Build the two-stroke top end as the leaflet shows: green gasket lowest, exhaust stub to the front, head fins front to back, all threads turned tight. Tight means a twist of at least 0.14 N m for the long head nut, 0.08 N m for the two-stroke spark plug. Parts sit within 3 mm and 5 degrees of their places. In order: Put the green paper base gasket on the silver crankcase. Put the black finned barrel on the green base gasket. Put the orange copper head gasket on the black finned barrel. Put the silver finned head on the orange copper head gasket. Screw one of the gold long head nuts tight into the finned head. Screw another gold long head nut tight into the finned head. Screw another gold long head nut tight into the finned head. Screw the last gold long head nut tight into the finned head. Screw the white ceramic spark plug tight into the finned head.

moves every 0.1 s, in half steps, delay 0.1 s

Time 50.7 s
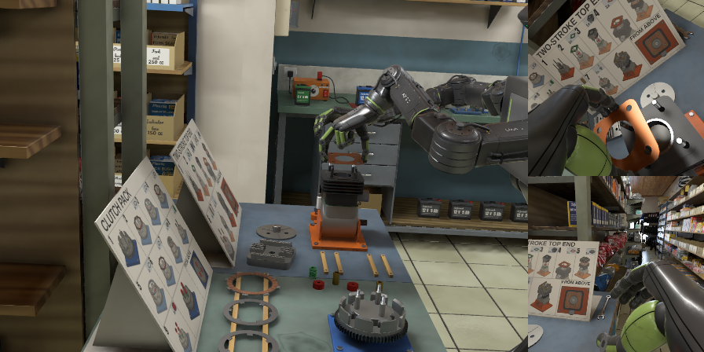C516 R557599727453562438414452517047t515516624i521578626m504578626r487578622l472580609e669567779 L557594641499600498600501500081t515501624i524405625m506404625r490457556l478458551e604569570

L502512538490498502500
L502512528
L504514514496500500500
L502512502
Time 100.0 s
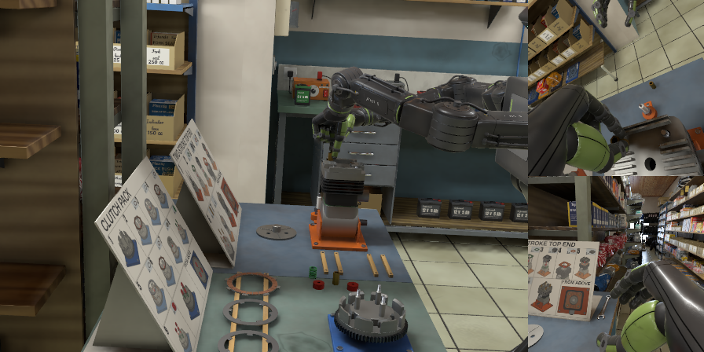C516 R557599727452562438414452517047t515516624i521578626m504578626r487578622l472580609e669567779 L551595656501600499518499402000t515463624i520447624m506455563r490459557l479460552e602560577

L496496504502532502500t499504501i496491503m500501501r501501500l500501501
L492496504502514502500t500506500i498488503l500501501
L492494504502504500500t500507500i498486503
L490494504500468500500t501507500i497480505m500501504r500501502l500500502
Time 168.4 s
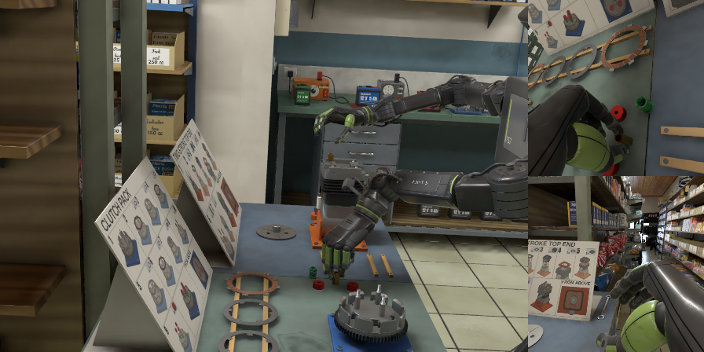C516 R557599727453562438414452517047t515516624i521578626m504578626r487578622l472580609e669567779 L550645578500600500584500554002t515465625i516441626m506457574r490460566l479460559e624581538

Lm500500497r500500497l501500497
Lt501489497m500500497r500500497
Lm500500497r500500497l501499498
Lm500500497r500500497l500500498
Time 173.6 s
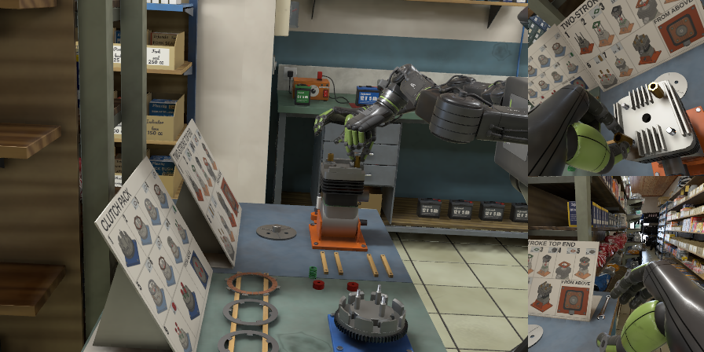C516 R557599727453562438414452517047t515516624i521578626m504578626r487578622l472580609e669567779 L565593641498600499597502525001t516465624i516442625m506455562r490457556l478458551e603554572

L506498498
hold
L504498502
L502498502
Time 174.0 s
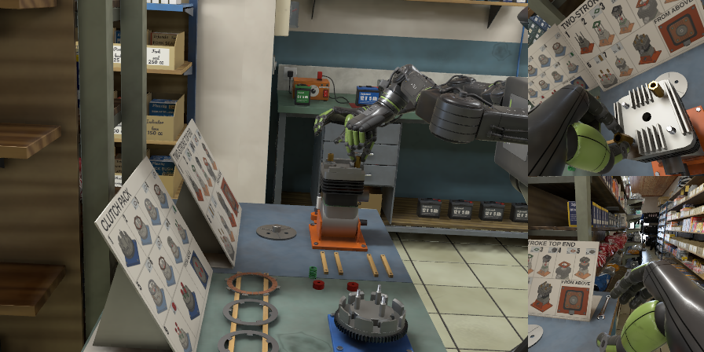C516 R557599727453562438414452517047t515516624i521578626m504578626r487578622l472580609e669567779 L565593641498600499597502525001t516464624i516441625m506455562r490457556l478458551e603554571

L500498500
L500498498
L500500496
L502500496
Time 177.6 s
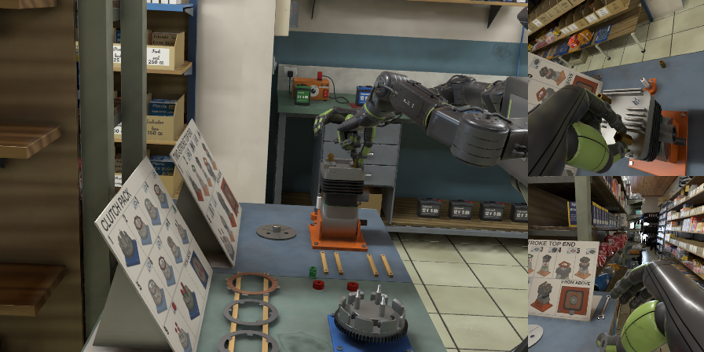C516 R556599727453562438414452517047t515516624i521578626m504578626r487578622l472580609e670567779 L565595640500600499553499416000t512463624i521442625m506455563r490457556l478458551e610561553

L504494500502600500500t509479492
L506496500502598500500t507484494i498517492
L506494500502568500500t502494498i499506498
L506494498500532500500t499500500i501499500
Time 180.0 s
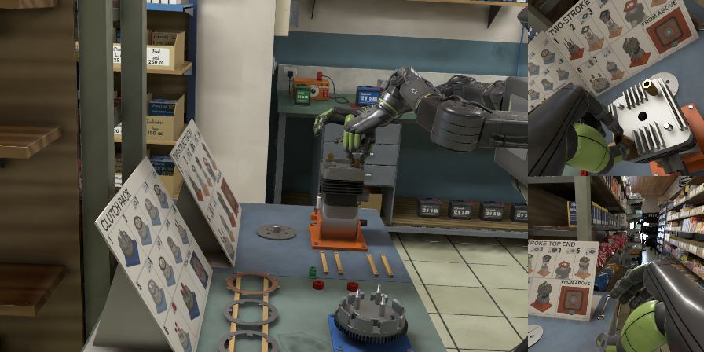C516 R557599727453562438414452517047t515516624i521578626m504578626r487578622l472580609e669567779 L565595641499600500599500516001t515465624i516441625m507456574r490460566l478461559e604558567

L504498498502612500500t502478492i504520492m500500497r500500497
L502498498502606500500i504521491m500500497r500500497l500500498
L502498498502600500500m500500497r500500497l500500498
L504498500502598500500t503480492m500500497r500500497l500500498
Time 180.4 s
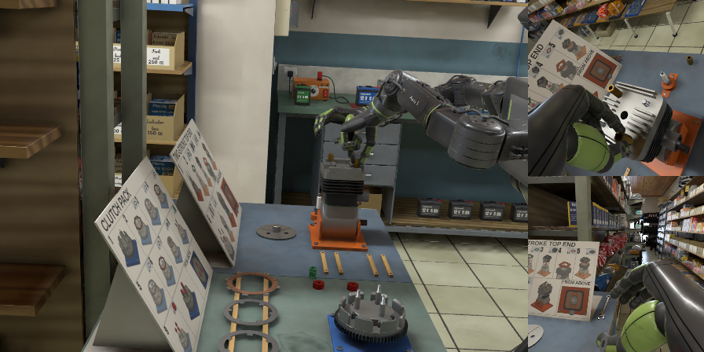C516 R557599726453562438414452517047t515516624i521578626m504578626r487578622l472580609e669567779 L565595640500600499575499434000t514463624i520441625m507456569r490460561l479461556e609563554

L504496500502598500500
L504496500502600500500t507480492m500500497r500499498l500499498e482514540
L504498500502604500500
L504496500504586500500t504489497i498512496m500500499
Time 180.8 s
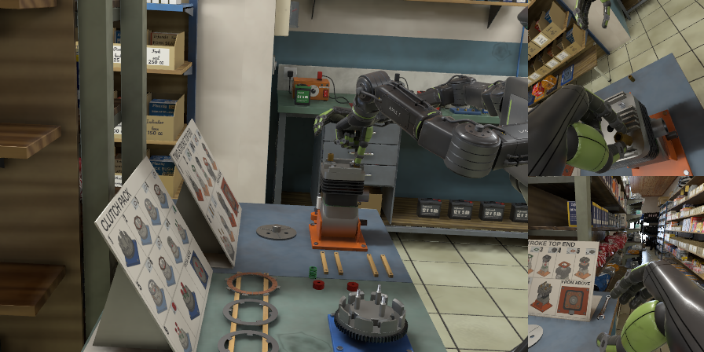C516 R556599727453562438414452517047t515516624i521578626m504578626r487578622l472580609e670567779 L565595640501600499513499401000t512463624i522443625m507456566r490460558l479460553e608567558

L506496500502548500500t499500500i500499500m500500502r500501501l500501501
L506496498500520502500t500501500i501497500
L504498498500512502500t500502499i502495500
L502498498500482500500t500502499i501495500
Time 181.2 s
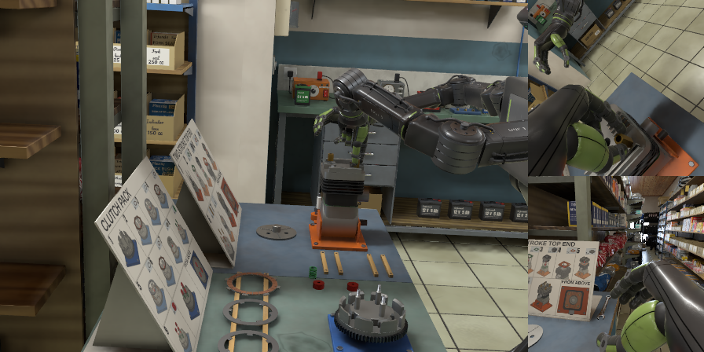C516 R556599727453562438414452517047t515516624i521578626m504578626r487578622l472580609e670567779 L565595640501600500472501404002t511466624i521441625m507456566r491460559l478461553e604568566

L502500498498434500500t501503499i500498500e518496450
L502500496498404500500t501502500
L504496494500398500500
L504496496500402502500t501501500i497499500m500500503r500500502l500500502
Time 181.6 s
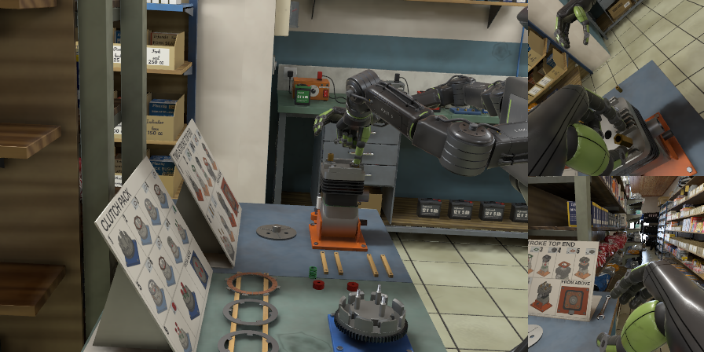C516 R556599727453562438414452517047t515516624i521578626m504578626r487578622l472580609e669567779 L565595641501600500510500400007t512469623i522438625m507456567r491460559l478461554e607567558

L502498500500404502500t502501500m500500505r500500503l501501502e508484484
L500498500500406500500t502501501i496498501m500500505l501501503e496512510
L502498500500402500500m500500504r500500502e486518528
L502498498500398500500i497499500r500500502l500500502
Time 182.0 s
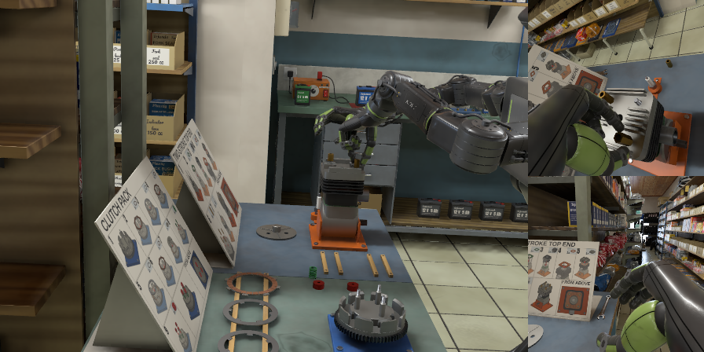C516 R557599727453562438414452517047t515516624i521578626m504578626r487578622l472580609e669567779 L565595640500600500572500431009t514470624i519436625m507456571r491460561l479462556e609565554

L502496498500424502500t501500500r500500502
L502496498500466502500m500500501r500500502l500500502
Li499500500
Lr499500502
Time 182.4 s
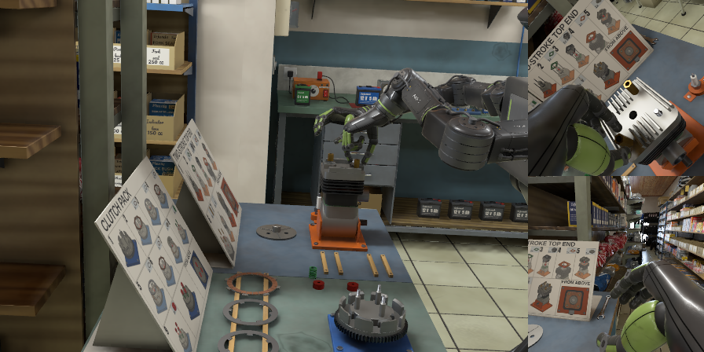C516 R557599727453562438414452517047t515516624i521578626m504578626r487578622l472580609e669567779 L565594641499600500597501476010t515471624i516435626m507456574r491461564l479462558e606565561

Lr499499501l500499501
Lr500499501
hold
L502500498500500498500
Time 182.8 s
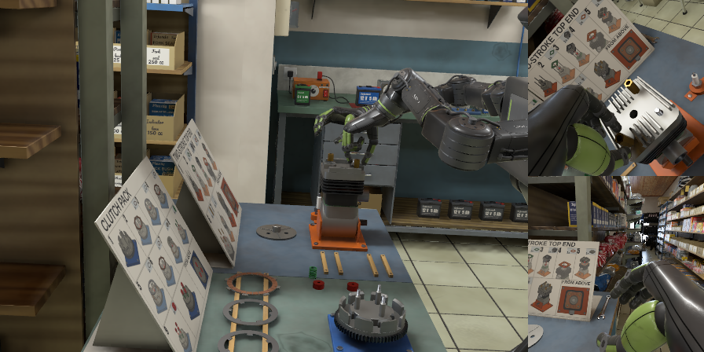C516 R557599727453562438414452517047t515516624i521578626m504578626r487578622l472580609e669567779 L565595640499600500597501476010t515471624i515435626m507456574r490460566l479461560e606565561

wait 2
L504498498
hold
Lt500495500i500506500
L500498498500504502500
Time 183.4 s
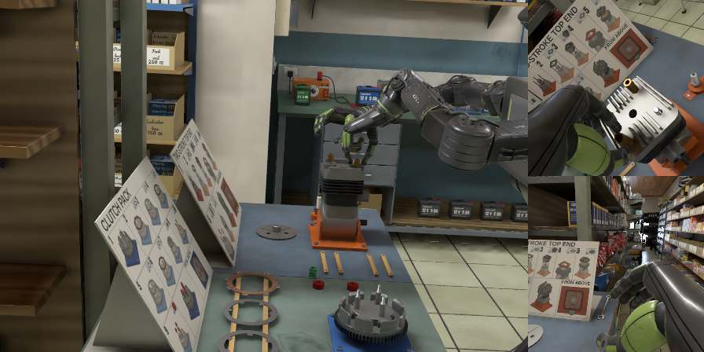C516 R557599727453562438414452517047t515516624i521578626m504578626r487578622l472580609e669567779 L565595640500600500597500476010t515471624i515435626m507456574r490460566l479461560e606565561

L500498498500506502500t500495500i501506500
L502498498500500500500t500495500i501506500
L502498498500494500500t500498499i500503499
L502498498500490500500t501490497i502511496m500500498r500500499l500500499
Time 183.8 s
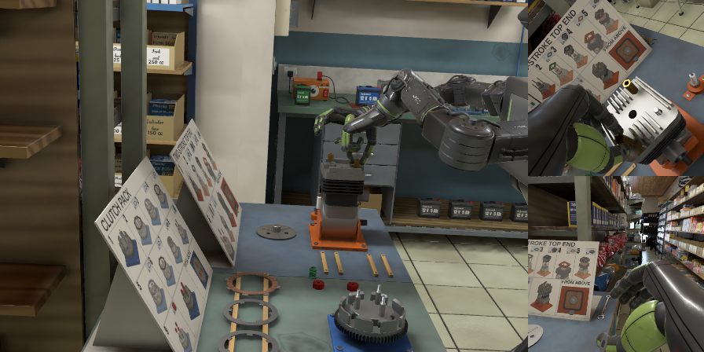C516 R557599727453562438414452517047t515516624i521578626m504578626r487578622l472580609e669567779 L565595641499600500597501474003t515467625i516441626m507456574r490460566l479461560e606565561

L502500498500504500500t502482493i503519492m500500497r500500497l501500497
L502500498500550500500t502478491i504522490m500500497
L504498498500590500500m500500497r500500497l501499497
L504498498502602500500t503478491i504522490m500500497r500500497
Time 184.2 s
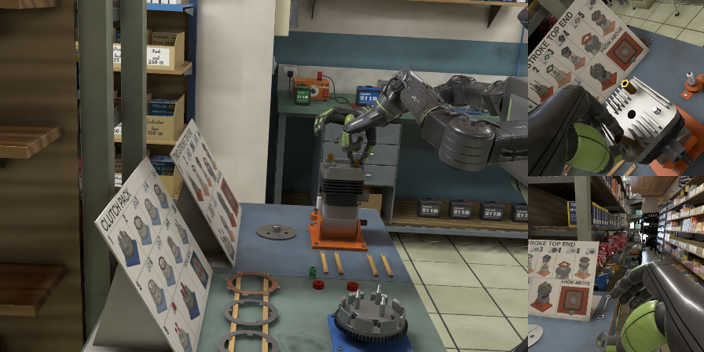C516 R557599727453562438414452517047t515516624i521578626m504578626r487578622l472580609e669567779 L565595641500600499593500464000t515465624i516443625m507456571r490460563l479461557e607566559

L502498498502600500500m500500497l500500498
L502498498502600500500m500500497r500500497l500500498
L502498498502600500500
L502498498502602500500t505479492m500500497r499499497l500499498
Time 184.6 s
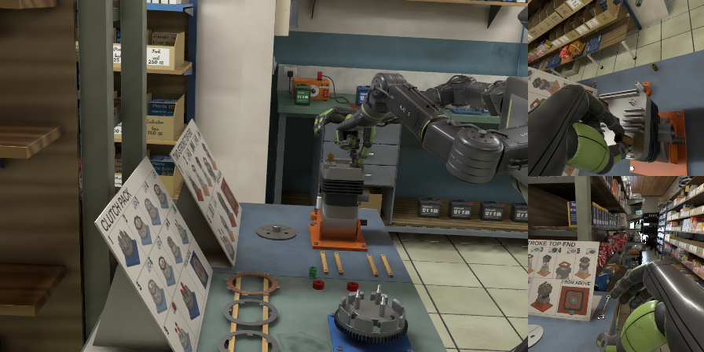C516 R557599727453562438414452517047t515516624i521578626m504578626r487578622l472580609e669567779 L565595641500600499544499410000t514464624i517443625m507456568r491460560l479460555e609570556

L502498498502604500500t504481493i502519492
L504498498502578500500t501492498i500508498m500500499r500500499
L504496498502538500500t499501500i501499500m500500502r501501501l500501501
L504498498500514502500t499502500i501497500
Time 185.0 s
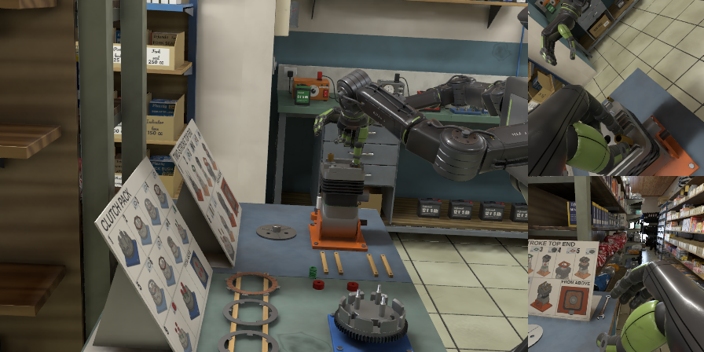C516 R556599727453562438414452517047t515516624i521578626m504578626r487578622l472580609e669567779 L565595641501600501477501403001t515465624i516442626m507456565r490459558l478459553e605571567

L502498496500506502500t499504500i501496500r500500501
L502498496498468500500t500505500i499494500m500500502r500500502l500500502e508496476
L502498498498422500500t500504500m500499503r500501503l501501503
L502498496500400500500t501502500m500500506r499499504
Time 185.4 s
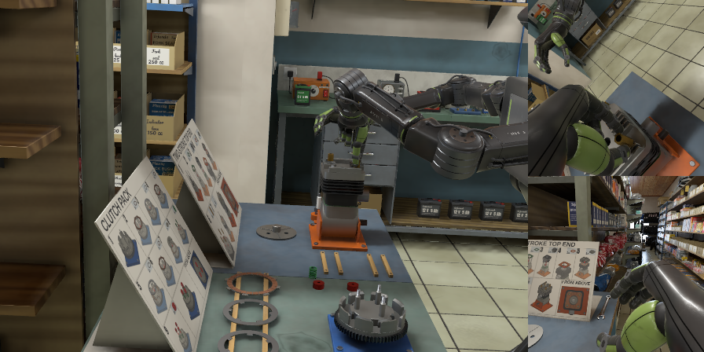C516 R557599727453562438414452517047t515516624i521578626m504578626r487578622l472580609e670567779 L565595641500600500479500402008t514470624i517438626m507456567r491460559l478460554e605571566

L504498496502400500500i499500500r499499504l501501503
L504498500500402500500r499499503l500500502
L502498502500402500500m499500502r500500502l500500502e502502496
L500496500500400500500r500500502e492512518
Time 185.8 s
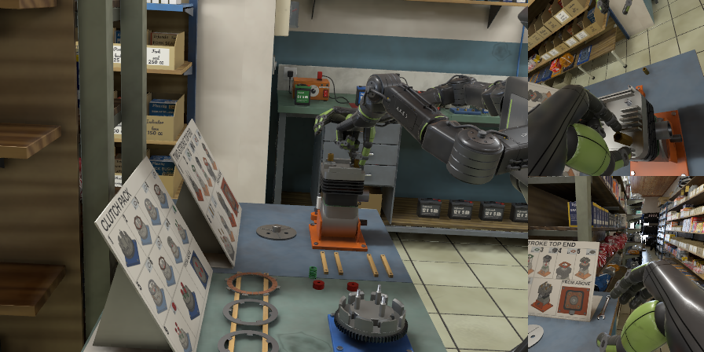C516 R557599726453562438414452517047t515516624i521578626m504578626r487578622l472580609e669567779 L565595640500600500550500413011t515472624i515435626m507456573r490460564l479461558e609569555

L502498498500396500500l500500501
L502498498500390500500t500495500i500506500
L502498498498388500500
L502496498498400500500t500495500i501507500e472474576
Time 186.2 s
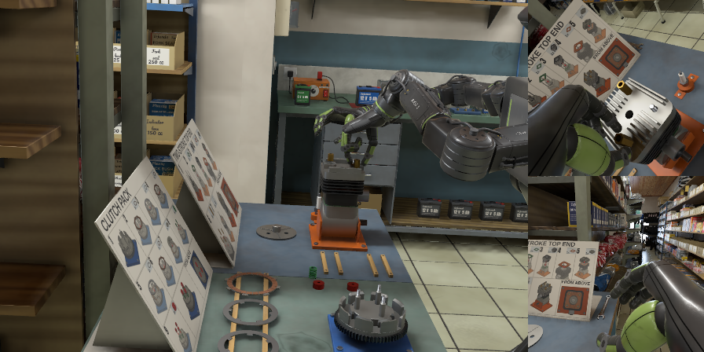C516 R557599727453562438414452517047t515516624i521578626m504578626r487578622l472580609e669567779 L565595641500600501596500472009t515470624i515437626m506456574r490460566l479461559e606569561

L504498498498436500500t500496500i501507500
L504498498498472500500t500498500i500502499
L504500496498488500500t501494498i501509497m500500499r500500499
L502500496500506500500t502485495i503517493m500500497r500500497l501499498
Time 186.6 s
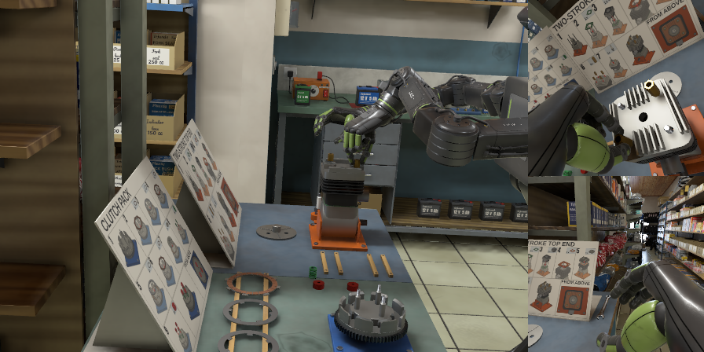C516 R557599727453562438414452517047t515516624i521578626m504578626r487578622l472580609e669567779 L565595641499600500598501521003t515467625i516441627m506456574r490460566l479461559e603566572

L502498498500550498500t503478491i505524489
L504498498500592498500i504523490m500500497r500500497l501500497e522506432
L504498496500610500500i504522490m500500497r500500497l500500498
L504498496502610500500m500500497r500500497l500500498
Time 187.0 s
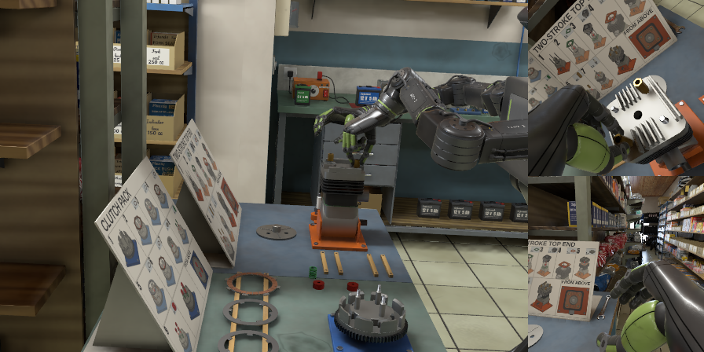C516 R557599727453562438414452517047t515516624i521578626m504578626r487578622l472580609e669567779 L565595641500600499600500499001t515465624i516443626m506456572r490459563l479460557e605567565

L504498498502608500500m500500497r500500497l500500498
L502498498502604500500
L502498498504602500500m501500497r500499497l501499498
L502498498504602500500
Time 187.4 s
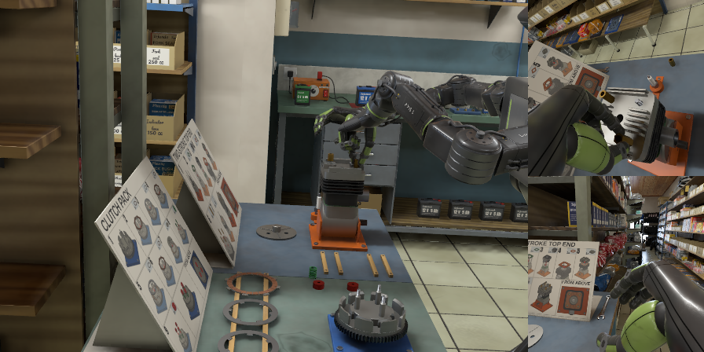C516 R557599727453562438414452517047t515516624i521578626m504578626r487578622l472580609e669567779 L565595641500600499569499427000t515465624i518443626m506456568r490460560l479461555e609570556

L502498496502606500500m500500497r500499498l500499498
L502498496502608500500t503483494i502520492
L502496498502580500500t501493498i500509497m500500499
L504496498502540500500t500501500i498499500m500500502r500500501l500500501
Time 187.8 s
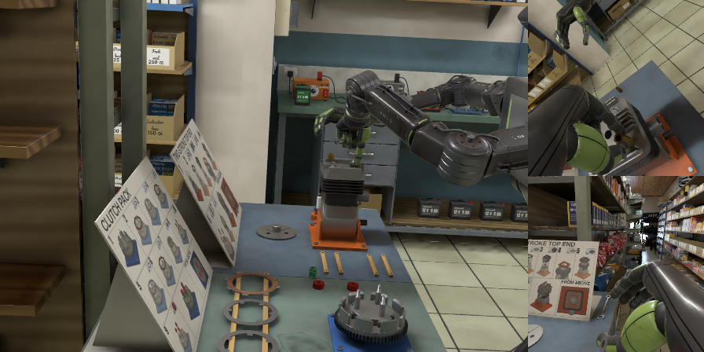C516 R557599727453562438414452517047t515516624i521578626m504578626r487578622l472580609e669567779 L565595641500600500489500401000t515465624i520443626m506456564r490459557l479459552e606572564

L506496496500514502500t501503500i496496500
Lt501504500i499495500
L500498498498468500500t501506500i498493499m500500503r500500502l500500502e508494476
L500500500498422500500t501503500i498495499m500501505l500500503
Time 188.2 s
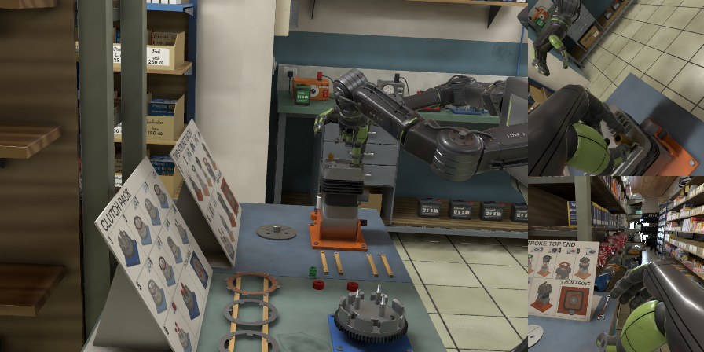C516 R557599727453562438414452517047t515516624i521578626m504578626r487578622l472580609e669567779 L565595640500600501471501404005t514468624i518440626m506456566r490459558l478459553e604572568

L502498496500398500500i498497500m500500506r500500502l501502505
L504498496502396500500i499500500m500501504r500500502
L504498498500400500500i499501500m500500502
L504498502500402500500m500500502r500500502l500500502e502492494
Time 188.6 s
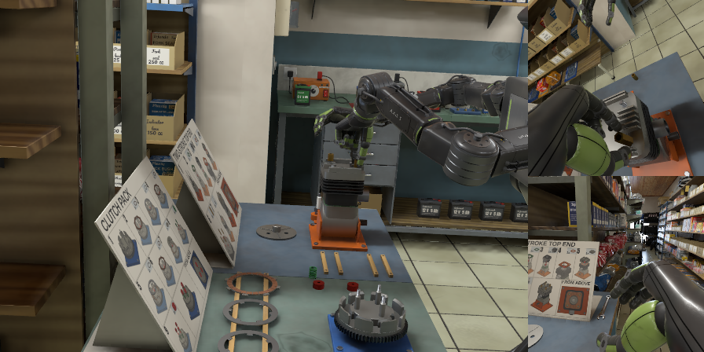C516 R557599726453562438414452517047t515516624i521578626m504578626r487578622l472580609e669567779 L565595640500600500535500406010t515471624i516435626m506457572r490459561l479461558e609571556

L502498502500400500500i499500500
L502498500500394500500r499500502
L500496498500406502500r499500502
L502496498500446502500r500500502
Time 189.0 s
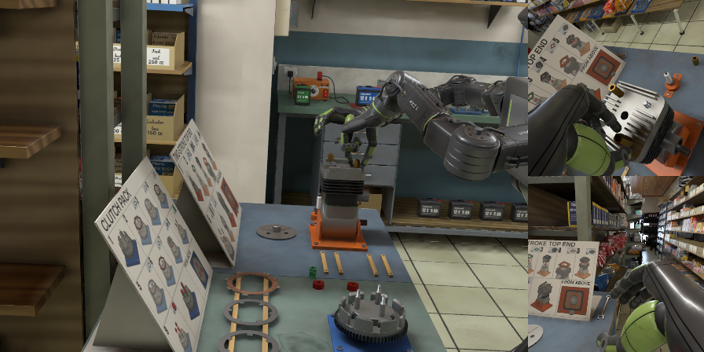C516 R557599727453562438414452517047t515516624i521578626m504578626r487578622l472580609e669567779 L565595641500600500584500446010t515471624i515435625m506457574r490459563l479461559e608568558

hold
Lr500501501
Lr500501501
hold
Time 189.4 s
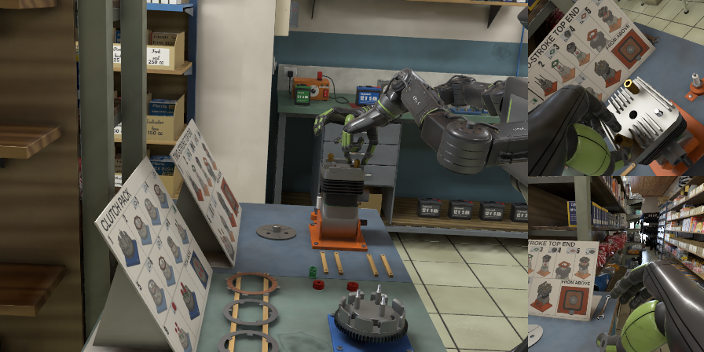C516 R557599727453562438414452517047t515516624i521578626m504578626r487578622l472580609e669567779 L565595641499600500597501477010t515471624i515435625m506457574r490459565l479461560e606567562

Lt500498501i501504500
L502500498500486498500t500497501i501505500
L502500498500470498500t500496500i501505500
L502498498500472500500t500494500i500505500
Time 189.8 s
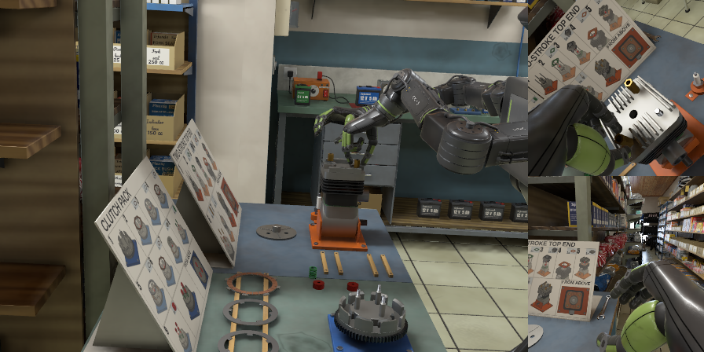C516 R557599727453562438414452517047t515516624i521578626m504578626r487578622l472580609e669567779 L565595641500600500598500478008t515470624i516437626m506457574r490460566l479461560e606567563

L502498498500482500500t500495500i500505500
L502498498500490500500t499500500
L502498496500494500500t501493497i501508497m500500499r500500499l500500499
L502498498500526500500t502484494i503515493m500500497r500500497l500500497
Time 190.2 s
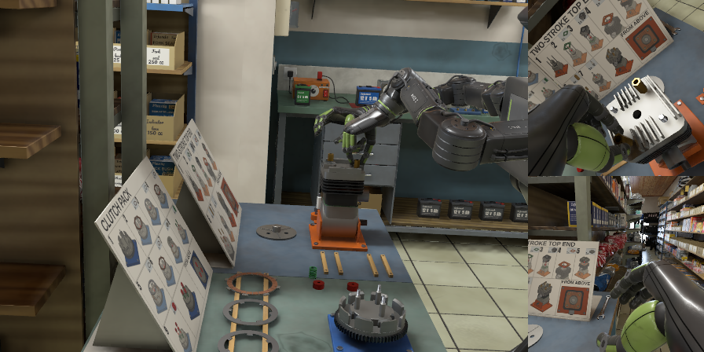C516 R557599727453562438414452517047t515516624i521578626m504578626r487578622l472580609e669567779 L565595641500600500600500496003t515467625i516441626m506457574r490460566l479461560e604566566

L502498498500568500500t503477491i504522490l501500497
L502498496502592500500i504521491m500500497r500500497
L504496498502598500500m500500497r500500497l501499497
L502496498502598500500m500500497e514510474
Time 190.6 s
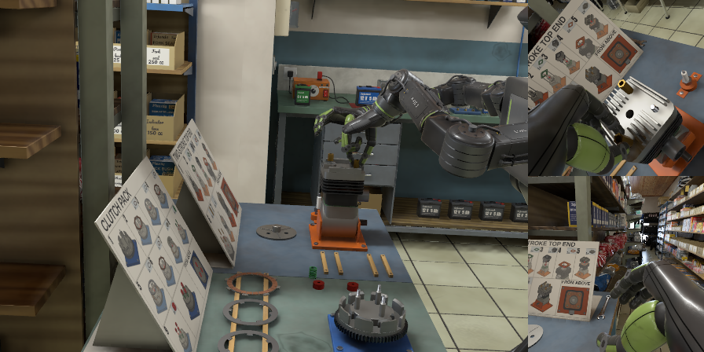C516 R557599727453562438414452517047t515516624i521578626m504578626r487578622l472580609e669567779 L565595641501600499590499457000t515465624i517443625m506457571r490460563l479461557e607569559

L502496498502598500500t502479492m500500497r500500497l500500498
L502496498502598500500m500500497r500499497l500500498
L502498498502598500500
L502498496502598500500m500500497r500499498l500499498
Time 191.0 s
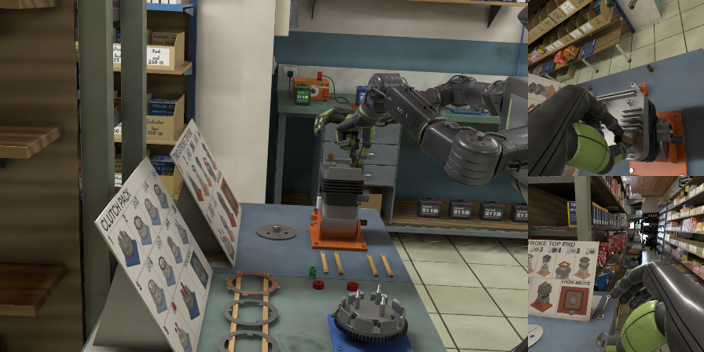C516 R557599727453562438414452517047t515516624i521578626m504578626r487578622l472580609e669567779 L565595641501600499539499408000t516465624i516443625m507456567r490460559l479460554e608571557

L502496496502596500500t501482493i503518492
L502496498502570500500t500492498i501508498m500500499l501500500
L502496498502534500500t500501500i500499500m500500502r500500501l500501501
L502496498500514500500t500503500i500497500
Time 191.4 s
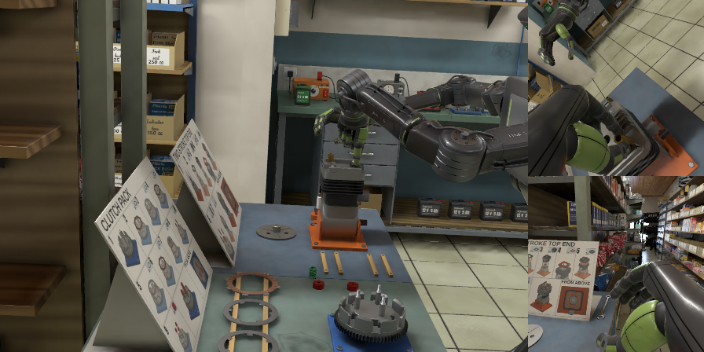C516 R557599727453562438414452517047t515516624i521578626m504578626r487578622l472580609e669567779 L565595641500600500476500403001t516465624i516443625m507456565r490459557l479460552e605572567

Lt500504500i500496500
L502498498498470500500t499505500i499495500m500500502r500500502l500500502
L502500498498422500500t499503500m500501504r500501504
L504498494498398500500m500502504l500500504e526496432
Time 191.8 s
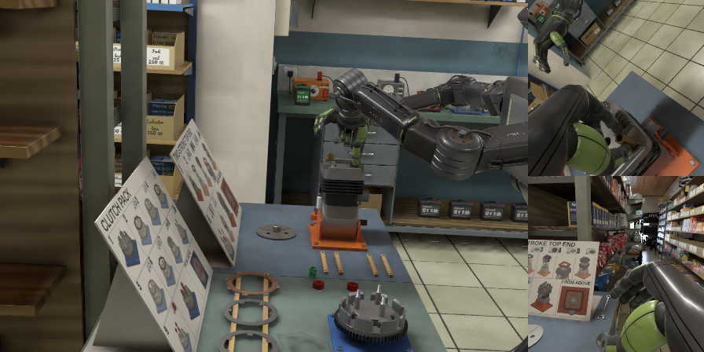C516 R556599727453562438414452517047t515516624i521578626m504578626r487578622l472580609e669567779 L564595641500600500479500402008t516470624i516438626m507456567r491459559l478460553e605572567

L506496496500396500500m500501504r500502503
L504498498502398500500r500500502l500499503
L502498500502398500500r500500502l501500502e502494496
L500498500500396500500m499499501
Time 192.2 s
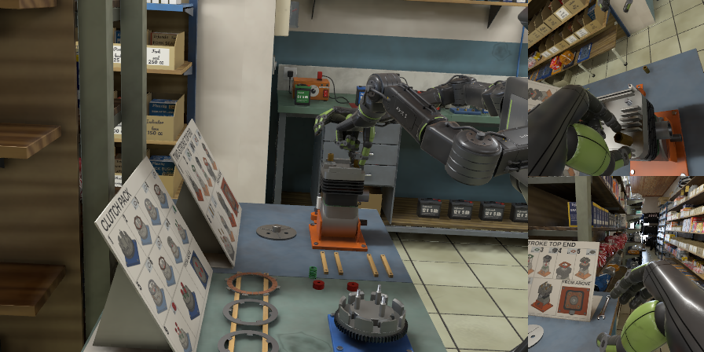C516 R557599726453562438414452517047t515516624i521578626m504578626r487578622l472580609e670567779 L565595640500600499551499414009t515471624i515435626m507458572r491461563l478460557e609570556

L500498500500392500500m499499501r500500502
L502498498500388500500t500495500i501506500m500499502r499499502l500501501
L504498498498388500500
L504498498498406500500i501506500e474472572
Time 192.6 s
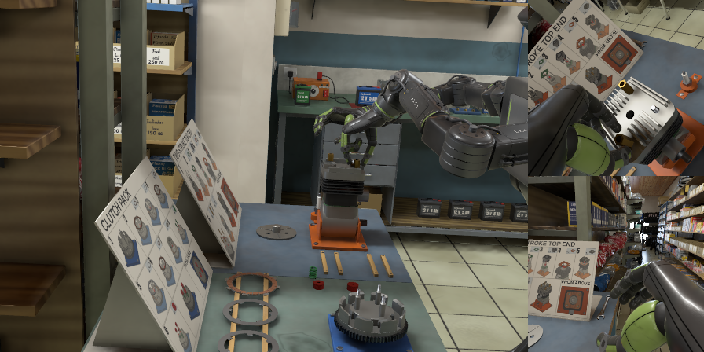C516 R557599727453562438414452517047t515516624i521578626m504578626r487578622l472580609e669567779 L564595641501600500594499466010t515471624i515435626m506457573r491461565l479461559e606568562

L502498498498446500500t500501500i501506500
L502498496498476500500t500494498i501508497m500500499r500500499
L504498496500488498500t501485495i502515494m500500497r500500497l501499498
L504498498500514498500t502477492i503521490
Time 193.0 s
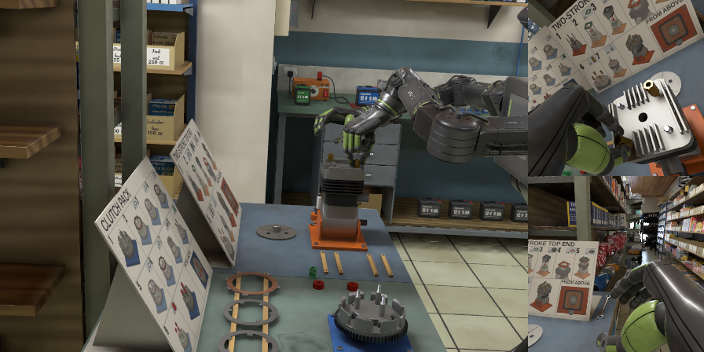C516 R557599727453562438414452517047t515516624i521578626m504578626r487578622l472580609e669567779 L564595641500600500598500522003t515468624i516442626m507457574r490460566l479461560e603564571

L504498498500560500500t502479492i504520491m500500497r500500497l501500497
L504498498500598500500t503479492i499520490m500500497r500500497l501500497
L498496494500610502500t505481493i495510495m500500497e530512424
L494494494502610502500i497504498m500500497r500500497l500500498
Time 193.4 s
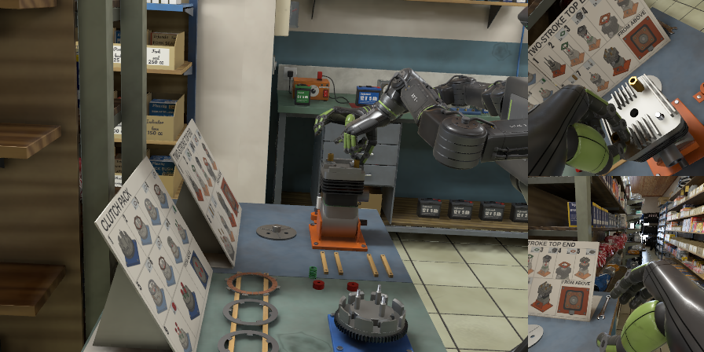C516 R557599727452562438414452517047t515516624i521578626m504578626r487578622l472580609e669567779 L566596641501600499599498484000t512461622i522457620m507456570r490460562l479461556e605566564

L492496496504606500500i498503499m500500497l500500498
L490496498504602500500t504483493i499506497m500500497r500499497l500500498
L488496496502600502500m500500497l500499498
L488496498504600502500t507482493i501505498m500500497r500499498l500499498
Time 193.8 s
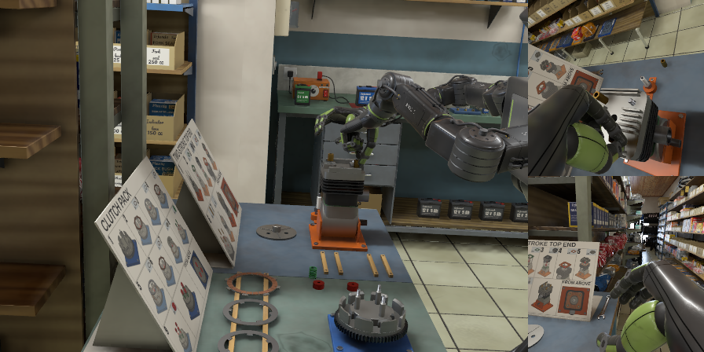C516 R557599726452562438414452517047t515516624i521578626m504578626r487578622l472580609e669567779 L567596641502600499558498419000t511461622i519460619m507456566r490460559l479460553e609569555

L494496502504604500500t504482493m500499498r500499498
L498496506504604500500
L504496508502574500500t506490497i499496502m500500501r500500501l500500501
L506496508502538500500t506503501i497483506m500500506
